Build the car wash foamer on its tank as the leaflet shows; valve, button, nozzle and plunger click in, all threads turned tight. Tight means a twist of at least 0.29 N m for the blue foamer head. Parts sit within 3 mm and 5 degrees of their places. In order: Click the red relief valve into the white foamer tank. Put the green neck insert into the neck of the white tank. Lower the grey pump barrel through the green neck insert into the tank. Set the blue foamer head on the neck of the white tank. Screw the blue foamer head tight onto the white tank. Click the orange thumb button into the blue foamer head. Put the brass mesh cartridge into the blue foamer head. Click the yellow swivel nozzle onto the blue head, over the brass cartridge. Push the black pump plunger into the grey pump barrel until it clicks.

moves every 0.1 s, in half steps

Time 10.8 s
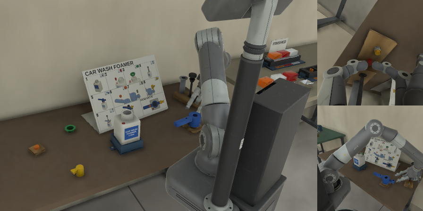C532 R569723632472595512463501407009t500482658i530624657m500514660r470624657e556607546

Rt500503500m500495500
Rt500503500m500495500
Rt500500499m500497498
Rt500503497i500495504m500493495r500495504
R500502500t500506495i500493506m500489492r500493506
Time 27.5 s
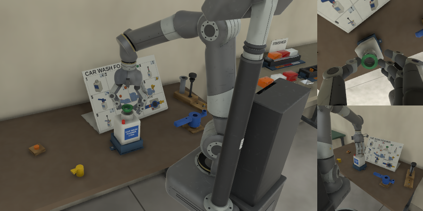C532 R479678537499600500600501503045t500463676i530547678m500531678r470547678e548571478

hold
R499506502
R499514502
R499518502
R500516500
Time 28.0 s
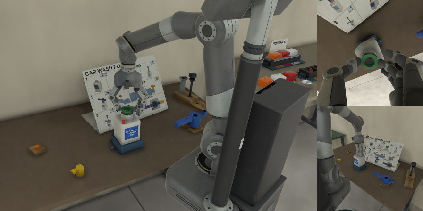C532 R478681538500600500600500503045t500463676i530547678m500531678r470547678e547571478

R500516500
R500514500
R500510500
hold
hold
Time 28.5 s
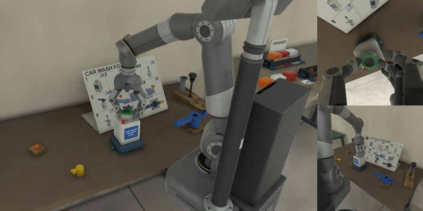C532 R478684538500600500600500503045t500463676i530547678m500531677r470547678e545572479

hold
Rt500500499m500499500
Rt500499500m500499500
Rt500499500i500502500m500501500r500502500
Rt500498500i500503500m500503500r500503500
Rt500497500i500504500m500504500r500504500
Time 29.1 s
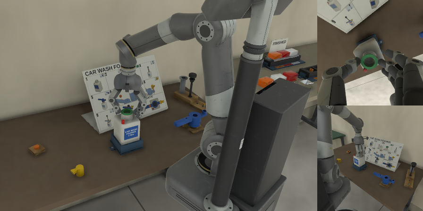C532 R478684538500600500600500503049t500461676i530549678m500534678r470548678e545572479

Ri500501500r500501500
Rt500494500i500497500m500507500r500497500
R500498500t500495500i500495500m500507500r500495500
Ri500493500r500493500
hold
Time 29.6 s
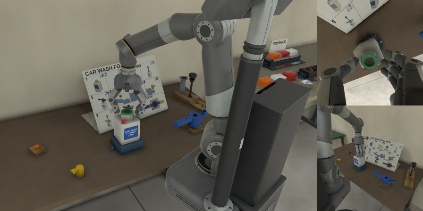C532 R478684538500600500600500503063t500455676i530544678m500541678r470544678e545572479

Rt500500499
hold
hold
R508484514t500498500i500502500m500503500r500502500
R520468533
R536466561499496502500
